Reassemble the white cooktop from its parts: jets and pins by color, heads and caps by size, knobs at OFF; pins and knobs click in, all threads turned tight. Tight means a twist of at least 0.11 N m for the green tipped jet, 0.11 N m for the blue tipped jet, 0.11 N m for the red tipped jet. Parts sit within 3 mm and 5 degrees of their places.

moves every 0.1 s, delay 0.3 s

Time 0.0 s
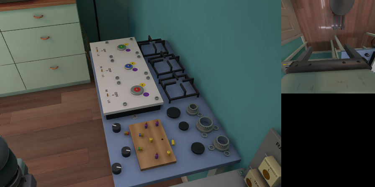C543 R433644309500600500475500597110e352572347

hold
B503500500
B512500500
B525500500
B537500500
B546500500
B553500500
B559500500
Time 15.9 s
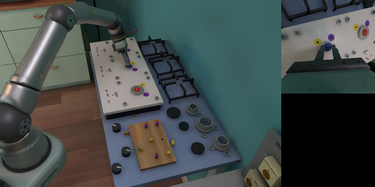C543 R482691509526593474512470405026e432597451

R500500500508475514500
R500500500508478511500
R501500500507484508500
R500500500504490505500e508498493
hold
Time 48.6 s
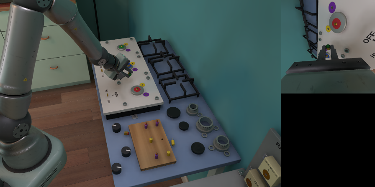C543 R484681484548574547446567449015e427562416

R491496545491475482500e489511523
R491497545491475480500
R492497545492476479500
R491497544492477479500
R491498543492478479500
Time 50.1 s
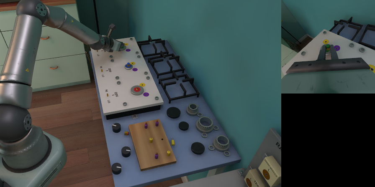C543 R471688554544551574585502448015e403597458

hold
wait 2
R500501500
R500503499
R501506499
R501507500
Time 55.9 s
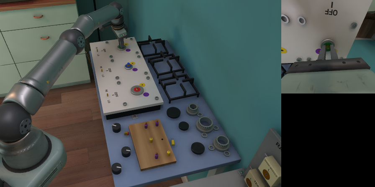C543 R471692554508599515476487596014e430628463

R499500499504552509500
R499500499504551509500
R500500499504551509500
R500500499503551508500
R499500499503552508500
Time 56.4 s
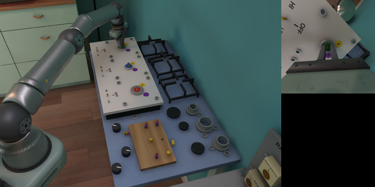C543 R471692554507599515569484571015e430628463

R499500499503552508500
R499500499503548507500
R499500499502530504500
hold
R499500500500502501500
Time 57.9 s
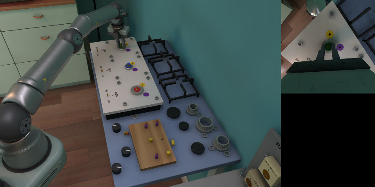C543 R471692554506599516594500466021e428627463

R500499500497449492500
R500500501497449492500
R500501500497448492500
R500499500497449492500
R500500500496449492500
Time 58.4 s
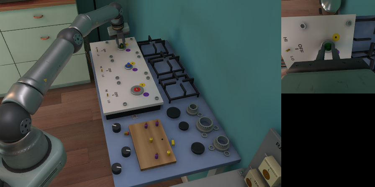C543 R471692554507599516588487545021e429627463

R500501500496449492500e499505500
R500500500497449492500
R499499500497449492500
R500500500497448492500
R500500500497449492500
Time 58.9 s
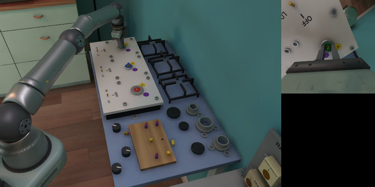C543 R471692554506599516508484598021e430628463

R500500499497449491500
R500500500497449491500
R500500500496449492500
R501501500496449492500
R500501500497449492500
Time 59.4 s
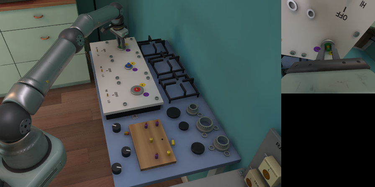C543 R471692554507598516414497551021e431626462

R500499500497448492500
R500500499496448492500
R500501500497449492500
R499500501497449492500
R500499500497449491500
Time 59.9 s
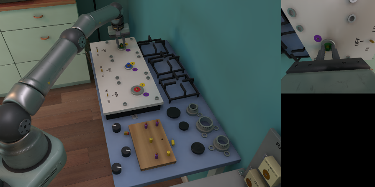C543 R471692554506599516407511465021e432627462

R501501500497449491500
R500499499497449492500
R500500500497452493500
R500500500498471495500
R500501500499491498500
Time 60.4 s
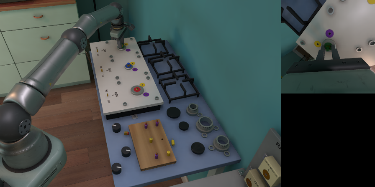C543 R471692554507599516481517403021e433626461

hold
hold
R500500500500500500489
hold
hold
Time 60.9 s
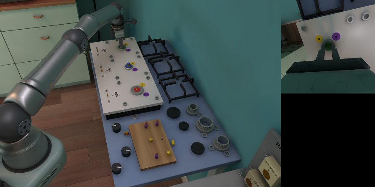C543 R471692554507599515517514402021e434627461

hold
R500500499501504501500
R500500499502522504500
R500500499503541507500
R500500499503550508500
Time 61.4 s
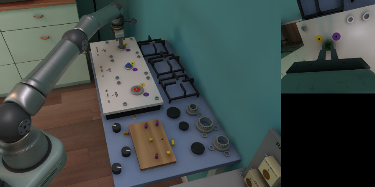C543 R471692554507599515516514402015e434627461

R500500499503552509500
R500500499504552509500
R500500499504552508500
R500500499503552508500
R500500499503552508500
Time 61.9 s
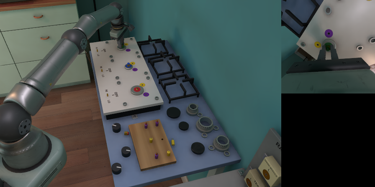C543 R471692555506599516439516423015e433627462

R500500499503552508500
R499500499503552509500
R499500499503552509500
R499500499503552508500
R499500499503552508500
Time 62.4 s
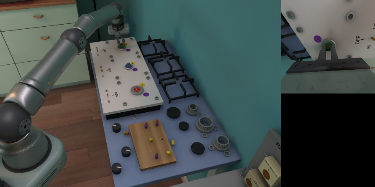C543 R471692555506599516401505511014e432627462

R499500499504552509500
R499500499504552510500
R499499499504552510500
R499499499504552509500
R499499500503552509500
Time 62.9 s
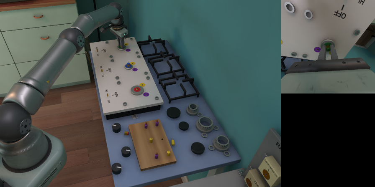C543 R471692554507598516455489589014e430627463

R500499499504552509500
R500499499504552509500
R500499499504552508500
R500499499504552508500
R500500499503552508500
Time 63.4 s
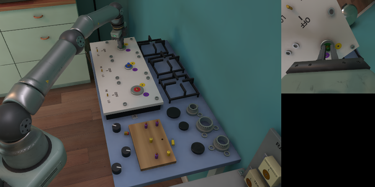C543 R471692555507599516551483584015e430628463

R500500499503552509500
R499500499503552508500
R499500499503548507500
R499500499502530505500
hold
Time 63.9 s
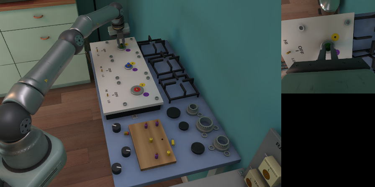C543 R471692555506599516600494502014e429628463

hold
hold
R499499499499501500510
R499499499499501500508
hold
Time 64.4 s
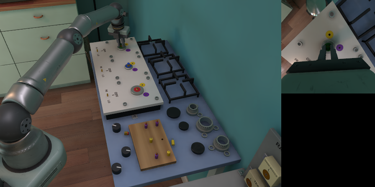C543 R471692554506598516594499466013e429628463

hold
R501500500500488499500
R500500500498467495500
R500500500497453492500
R500500500497449492500
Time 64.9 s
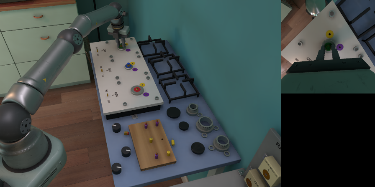C543 R471692554506599516596498473021e429628463

R500500500497449492500
R500500501497449492500e499503501
R500500500497449492500
R500500500497448492500
R500499500497448492500
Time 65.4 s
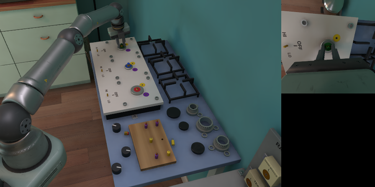C543 R471692554506599516577485562021e429628463

R500500500496449492500
R500500500496449491500
R500501500497449492500
R500500500497449492500
R501500499497449492500
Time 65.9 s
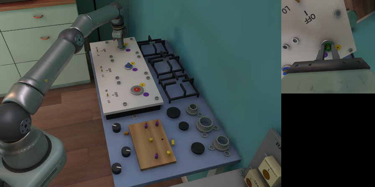C543 R471692554506599516497485599021e430628463

R500500500497449492500
R499500500497449492500
R499500500496448492500
R500499500496448491500
R501501500497449491500
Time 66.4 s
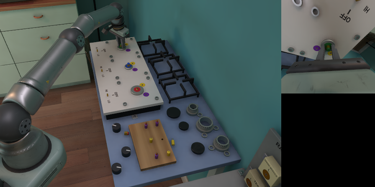C543 R471692554506599516414497551021e431627462

R500500500497449492500
R500500499497449492500
R500501500497449492500
R500499500497449492500
R500500500496449492500
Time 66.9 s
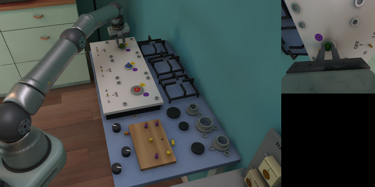C543 R471692554506599516412513455021e432626462

R500500500497449492500
R500501500497449492500
R500500500498461493500
R500500500499482497500
hold
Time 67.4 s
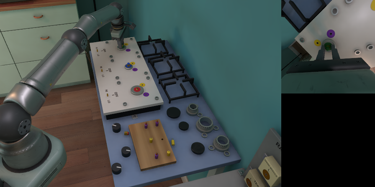C543 R471692554506599516501516401021e434627461

R500500500500500500500
hold
hold
R500500501500500500489
hold
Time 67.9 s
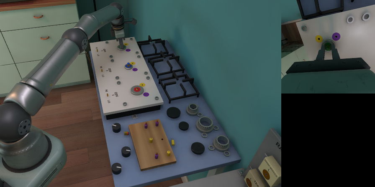C543 R471692554506599516518514403021e434626461

R500501500
hold
R500501500501512502500
R500501500502533505500
R500501500503547508500
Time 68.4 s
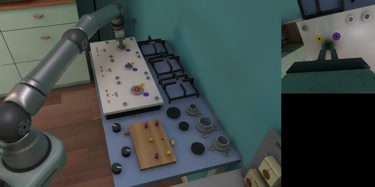C543 R471692554506599516518514403014e434627461

R500501499504551509500
R500501499504552508500
R500501499503552508500
R500501499503552509500
R500501499503552509500
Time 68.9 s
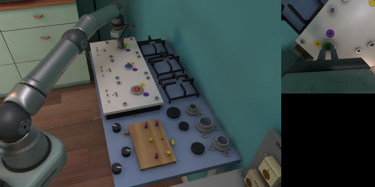C543 R471692555506599516447517417015e433626462

R500501499503552508500
R500501499503552508500
R499501499503552508500
R499501499503552508500
R499500499503551509500
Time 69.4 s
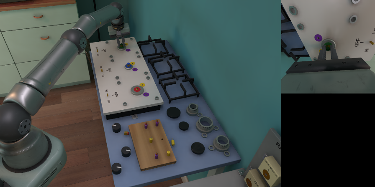C543 R471692555507599516400507500014e432627462

R499500499504551509500
R499500499504552509500
R499500499503552510500
R499500500504551510500
R499500500504552509500
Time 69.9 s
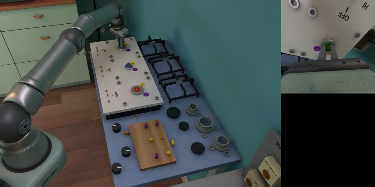C543 R471692554508598516446491584014e430626463

R499500500504552508500
R500500500504551509500
R500500499504552509500
R500500499503552508500
R500500499503552508500
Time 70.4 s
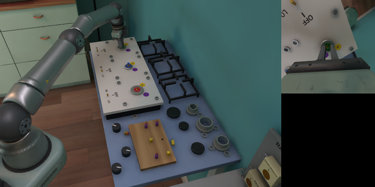C543 R471692554507599515542483589015e430628463

R500500499504552509500
R500500499503552508500
R499500499503552508500
R499500499502540506500
R499500499501519503500
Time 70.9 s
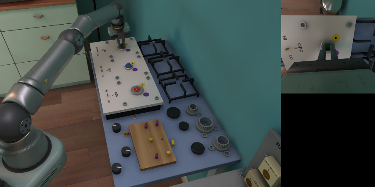C543 R471692554506599516599492511014e430628463

hold
hold
R499499500500500500510
R499499500500500500508
hold
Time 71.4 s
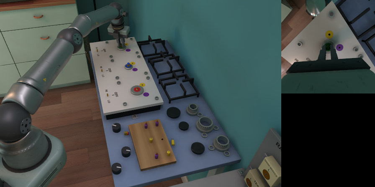C543 R471692554507598516594499465013e428627463

R501500499
R501500500499496500500
R500500500498477497500e500506500
R500501500497457493500
R499499500497448492500
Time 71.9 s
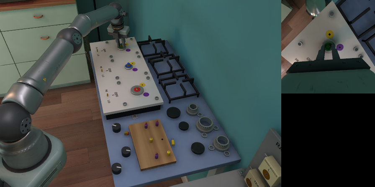C543 R471692554506599516595499468021e429628463

R501500500497447492500
R501501500497447492500
R499500500497446491500
R500500500497446491500
R499499500496447491500
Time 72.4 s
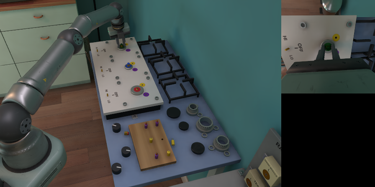C543 R471692554506599516586487549021e429628463

R500500500496447492500
R500500500497447492500
R501500499497447492500
R500499500496447491500
R500501500496447491500
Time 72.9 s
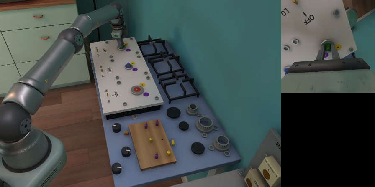C543 R471692554506599516499484599021e430627463

R499501500497447492500
R500500500497447492500
R501500500496446491500
R500500500496446491500
R500500499497447492500
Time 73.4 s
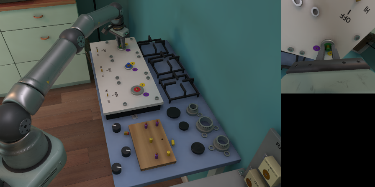C543 R471692554506599516409499541021e431627462

R500500500497447492500
R500500500497451492500
R500500500498469495500
hold
hold
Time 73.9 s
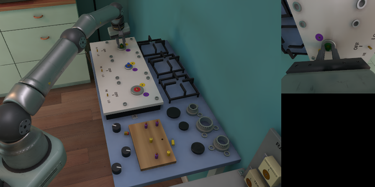C543 R471692554506599516413513452021e433627462

hold
R500500500500500500489
hold
hold
hold
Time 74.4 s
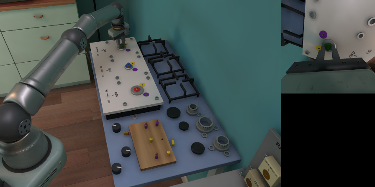C543 R471692554506599516424515437019e433627462

R499501500501511501500
R499501500502530504500
R499501500502543507500
R499501500503547508500
R499501500503548508500
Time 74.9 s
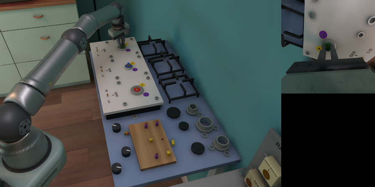C543 R471692554507599516412513455014e432626462

R499501500503548508500
R499501500503547507500
R499500500503546507500
R499500500503547508490
R500500500503547509500
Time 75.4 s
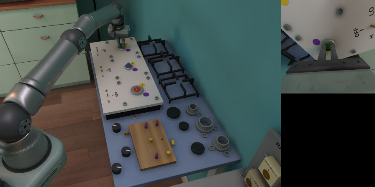C543 R471692554507599516410500543014e431626462

R500500500504547508500
R500500500504547508500
R500500500504547509500
R500500500505547509500
R500500500505547508500
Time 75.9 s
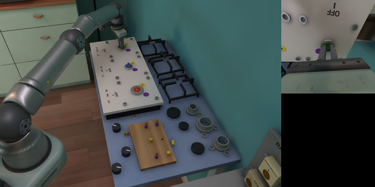C543 R471692554508599515470488595014e430628463

R500500500504547508500
R500500500503537507500
R500500499502517503500
hold
R500500499501501500500
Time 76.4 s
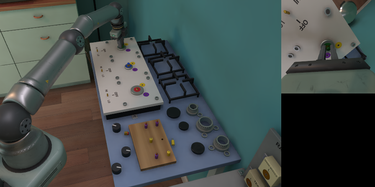C543 R471692554507599515556484582014e431630463

hold
hold
R500500499502523504500
R500500499503543507500
R500500499502531505500
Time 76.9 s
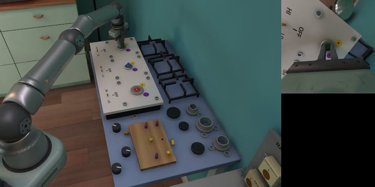C543 R471692555506599515562484577014e430628463

R500501499501512501500
hold
hold
R500501500501523504500
R500501500502542507500
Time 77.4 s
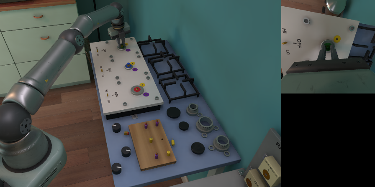C543 R471692554506599516589487544015e430628463

R499501500502530504500
hold
R499501500501502500500
R499501500500500500500
hold
